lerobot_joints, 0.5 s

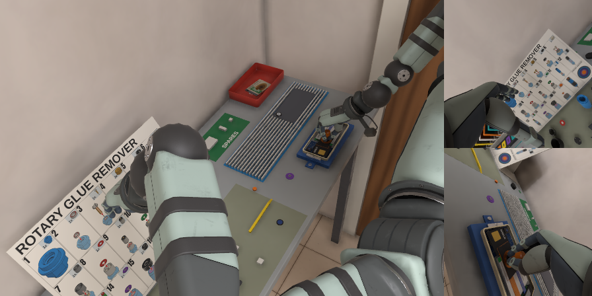R joints 126 77 -1 130 -10 32 -102, 366 -308 37, 11 -8 -99, 94 34 7, 0, tips 13 32 104, 20 43 106, 5 44 104, -8 36 47. L joints 147 62 56 120 72 0 -34, 468 292 331, 0 0 -100, -100 0 0, 81, tips 13 10 103, 18 -89 104, 3 -89 105, -11 -90 102. Torso joints 826. Base. Camera 90 513 879, 45 -54 -71, -83 -54 -11
{"right_j1.pos": 125.8, "right_j2.pos": 77.3, "right_j3.pos": -1.1, "right_j4.pos": 129.7, "right_j5.pos": -9.5, "right_j6.pos": 32.5, "right_j7.pos": -102.3, "right_grip.pos": 0, "right_thumb_x.pos": 12.9, "right_thumb_y.pos": 32.2, "right_thumb_z.pos": 104.0, "right_index_x.pos": 20.1, "right_index_y.pos": 43.3, "right_index_z.pos": 105.7, "right_middle_x.pos": 4.5, "right_middle_y.pos": 43.6, "right_middle_z.pos": 104.4, "right_ring_x.pos": -8.3, "right_ring_y.pos": 35.8, "right_ring_z.pos": 47.0, "left_j1.pos": 147.4, "left_j2.pos": 62.1, "left_j3.pos": 56.5, "left_j4.pos": 120.5, "left_j5.pos": 72.2, "left_j6.pos": -0.5, "left_j7.pos": -34.4, "left_grip.pos": 100, "left_thumb_x.pos": 12.6, "left_thumb_y.pos": 10.3, "left_thumb_z.pos": 103.3, "left_index_x.pos": 17.7, "left_index_y.pos": -89.0, "left_index_z.pos": 104.3, "left_middle_x.pos": 3.4, "left_middle_y.pos": -89.5, "left_middle_z.pos": 105.3, "left_ring_x.pos": -10.6, "left_ring_y.pos": -90.1, "left_ring_z.pos": 102.1, "t1.pos": 825.5, "forward.pos": 0.0, "left.pos": 0.0, "turn_left.pos": 0.0}

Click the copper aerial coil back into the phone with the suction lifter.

{"right_j1.pos": 119.0, "right_j2.pos": 75.7, "right_j3.pos": 3.2, "right_j4.pos": 127.8, "right_j5.pos": -12.1, "right_j6.pos": 32.2, "right_j7.pos": -102.4, "right_grip.pos": 0, "right_thumb_x.pos": 13.7, "right_thumb_y.pos": 45.2, "right_thumb_z.pos": 99.0, "right_index_x.pos": 19.1, "right_index_y.pos": 38.3, "right_index_z.pos": 103.7, "right_middle_x.pos": 4.5, "right_middle_y.pos": 37.5, "right_middle_z.pos": 101.3, "right_ring_x.pos": -8.3, "right_ring_y.pos": 35.8, "right_ring_z.pos": 47.0, "left_j1.pos": 147.0, "left_j2.pos": 61.6, "left_j3.pos": 56.4, "left_j4.pos": 119.9, "left_j5.pos": 71.9, "left_j6.pos": -0.5, "left_j7.pos": -34.5, "left_grip.pos": 100, "left_thumb_x.pos": 12.6, "left_thumb_y.pos": 10.3, "left_thumb_z.pos": 103.3, "left_index_x.pos": 17.8, "left_index_y.pos": -89.0, "left_index_z.pos": 104.3, "left_middle_x.pos": 3.4, "left_middle_y.pos": -89.5, "left_middle_z.pos": 105.3, "left_ring_x.pos": -10.6, "left_ring_y.pos": -90.1, "left_ring_z.pos": 102.1, "t1.pos": 825.2, "forward.pos": 0.0, "left.pos": 0.0, "turn_left.pos": 0.0}
